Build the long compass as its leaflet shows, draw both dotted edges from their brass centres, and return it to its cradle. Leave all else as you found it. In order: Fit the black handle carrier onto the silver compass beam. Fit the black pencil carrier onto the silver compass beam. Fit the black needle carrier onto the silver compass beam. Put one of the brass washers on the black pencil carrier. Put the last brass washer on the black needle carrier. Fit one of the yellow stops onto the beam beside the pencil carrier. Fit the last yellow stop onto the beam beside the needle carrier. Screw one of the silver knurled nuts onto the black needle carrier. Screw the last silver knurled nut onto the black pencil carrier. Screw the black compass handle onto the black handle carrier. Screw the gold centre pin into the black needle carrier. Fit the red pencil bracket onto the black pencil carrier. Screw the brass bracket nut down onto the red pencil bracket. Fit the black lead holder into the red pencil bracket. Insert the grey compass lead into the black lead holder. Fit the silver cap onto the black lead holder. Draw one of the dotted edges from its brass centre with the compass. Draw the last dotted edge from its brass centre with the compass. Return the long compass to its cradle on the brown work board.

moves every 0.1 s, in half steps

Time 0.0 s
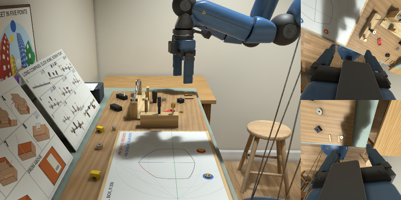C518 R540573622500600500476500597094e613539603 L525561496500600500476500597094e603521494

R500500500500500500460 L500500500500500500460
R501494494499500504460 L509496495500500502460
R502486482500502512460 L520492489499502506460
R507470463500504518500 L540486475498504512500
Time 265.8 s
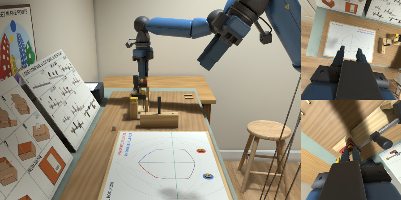C518 R491584589500600500448500415014e568520569 L531536437441581502502500600040e620547444

R500510500
R500504500500500502500
hold
hold
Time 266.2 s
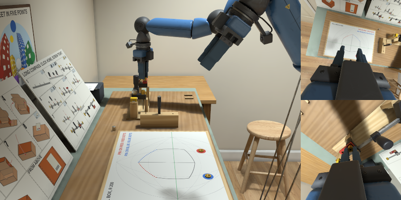C518 R490584589500600500448500415014e568520569 L531536437441581502502500600040e620547444

R504504503500548500500
R505504505500598500500
R508504503500616500500
R508504503500616500500
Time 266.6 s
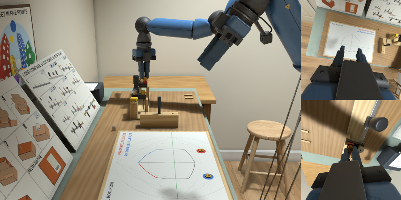C518 R492584590499600500405500468014e569521569 L531536437441581502502500600040e620547444

R508504501500616500500
R508504499500618500500
R508504497500618500500
R509504495500616500500
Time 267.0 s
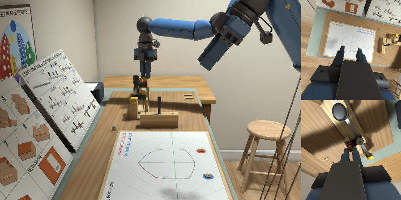C518 R493584590500600500415500552014e570523569 L531536437441581502502500600040e620547444

R507504493500616500500
R505504493500618500500
R503504492498618500500
R501502490500616500500
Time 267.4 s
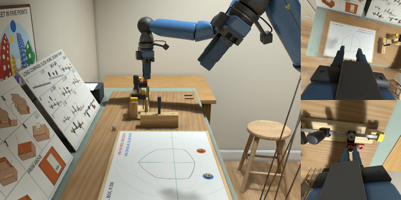C518 R494584588500600500486500599014e571524568 L531536437441581502502500600040e620547444

R499502490500616500500
R499504492498618500500
R497502494498616500500
R495502493500616500500
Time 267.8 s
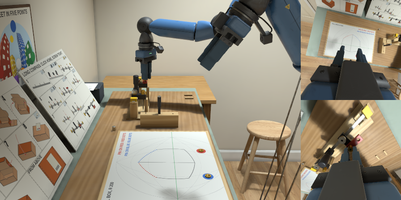C518 R494584586500600500568500574014e571524567 L531536437441581502502500600040e620547444

R495502495500616500500
R492502497500616500500
R492502499500616500500
R492502501500616502500
